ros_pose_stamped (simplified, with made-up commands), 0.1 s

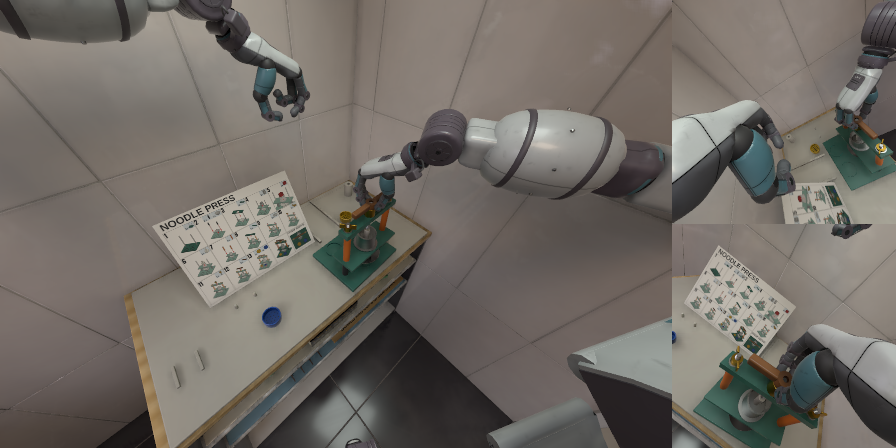R 571 -248 1120, 2 2 -100, 82 57 3, 20, tips 20 39 152, 34 80 154, 8 79 153. L 700 -49 1326, 0 1 -100, -52 86 1, 11, tips 24 -36 133, 26 -81 135, 9 -55 93. Base. Head -15 46. Camera 118 -20 1540, 68 -18 -71, -26 -97 0
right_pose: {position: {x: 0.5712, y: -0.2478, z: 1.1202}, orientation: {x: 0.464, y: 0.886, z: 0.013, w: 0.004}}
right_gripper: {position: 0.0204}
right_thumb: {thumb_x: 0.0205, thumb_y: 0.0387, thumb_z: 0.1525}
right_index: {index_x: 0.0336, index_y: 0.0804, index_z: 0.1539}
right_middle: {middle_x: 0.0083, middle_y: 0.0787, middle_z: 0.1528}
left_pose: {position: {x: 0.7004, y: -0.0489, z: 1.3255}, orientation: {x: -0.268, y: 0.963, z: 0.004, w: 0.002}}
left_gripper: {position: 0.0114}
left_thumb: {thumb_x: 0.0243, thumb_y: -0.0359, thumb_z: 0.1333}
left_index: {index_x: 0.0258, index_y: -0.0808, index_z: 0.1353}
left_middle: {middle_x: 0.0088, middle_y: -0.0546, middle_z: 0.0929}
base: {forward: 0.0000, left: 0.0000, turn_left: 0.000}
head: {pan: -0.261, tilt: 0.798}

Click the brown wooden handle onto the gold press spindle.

right_pose: {position: {x: 0.5705, y: -0.2498, z: 1.1002}, orientation: {x: 0.465, y: 0.885, z: 0.009, w: 0.000}}
right_gripper: {position: 0.0050}
right_thumb: {thumb_x: 0.0252, thumb_y: 0.0736, thumb_z: 0.1385}
right_index: {index_x: 0.0315, index_y: 0.0636, index_z: 0.1491}
right_middle: {middle_x: 0.0077, middle_y: 0.0613, middle_z: 0.1465}
left_pose: {position: {x: 0.7025, y: -0.0502, z: 1.3254}, orientation: {x: -0.268, y: 0.963, z: 0.004, w: 0.002}}
left_gripper: {position: 0.0112}
left_thumb: {thumb_x: 0.0240, thumb_y: -0.0363, thumb_z: 0.1336}
left_index: {index_x: 0.0255, index_y: -0.0809, index_z: 0.1354}
left_middle: {middle_x: 0.0088, middle_y: -0.0545, middle_z: 0.0924}
base: {forward: -0.0001, left: 0.0001, turn_left: 0.000}
